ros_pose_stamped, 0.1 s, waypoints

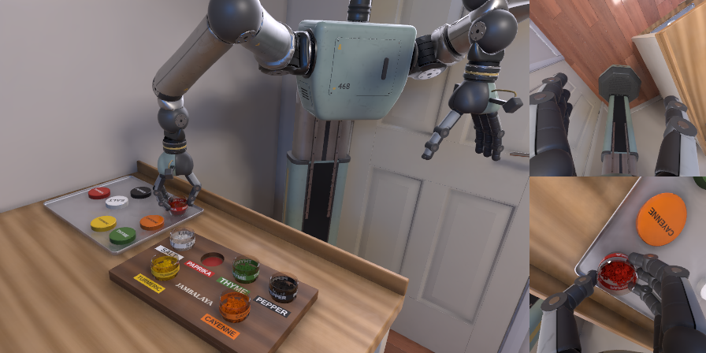R 170 -527 41, 0 0 -100, -12 -99 0, 49, tips 0 -34 145, 23 23 147, 0 32 147, -23 21 147. L 482 56 275, 0 0 -100, 0 -100 0, 126, tips 0 76 145, 23 -74 147, 0 -74 147, -23 -74 147. Base. Camera 1079 -522 502, -89 23 -39, 23 97 5
right_pose: {position: {x: 0.1702, y: -0.5272, z: 0.0411}, orientation: {x: 0.998, y: -0.059, z: 0.001, w: 0.002}}
right_gripper: {position: 0.0488}
right_thumb: {thumb_x: 0.0000, thumb_y: -0.0344, thumb_z: 0.1450}
right_index: {index_x: 0.0230, index_y: 0.0230, index_z: 0.1468}
right_middle: {middle_x: 0.0000, middle_y: 0.0321, middle_z: 0.1466}
right_ring: {ring_x: -0.0230, ring_y: 0.0211, ring_z: 0.1468}
left_pose: {position: {x: 0.4818, y: 0.0565, z: 0.2747}, orientation: {x: -1.000, y: 0.000, z: 0.001, w: 0.001}}
left_gripper: {position: 0.1261}
left_thumb: {thumb_x: 0.0000, thumb_y: 0.0758, thumb_z: 0.1449}
left_index: {index_x: 0.0230, index_y: -0.0741, index_z: 0.1465}
left_middle: {middle_x: 0.0000, middle_y: -0.0741, middle_z: 0.1465}
left_ring: {ring_x: -0.0230, ring_y: -0.0741, ring_z: 0.1465}
base: {forward: 0.0000, left: 0.0000, turn_left: 0.000}

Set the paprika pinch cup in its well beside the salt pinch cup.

right_pose: {position: {x: 0.1703, y: -0.5270, z: 0.0470}, orientation: {x: 0.999, y: -0.051, z: 0.002, w: 0.004}}
right_gripper: {position: 0.0338}
right_thumb: {thumb_x: 0.0000, thumb_y: -0.0233, thumb_z: 0.1430}
right_index: {index_x: 0.0230, index_y: 0.0160, index_z: 0.1449}
right_middle: {middle_x: 0.0000, middle_y: 0.0281, middle_z: 0.1459}
right_ring: {ring_x: -0.0230, ring_y: 0.0147, ring_z: 0.1450}
left_pose: {position: {x: 0.4816, y: 0.0572, z: 0.2747}, orientation: {x: -1.000, y: 0.000, z: 0.001, w: 0.001}}
base: {forward: 0.0000, left: -0.0001, turn_left: 0.000}
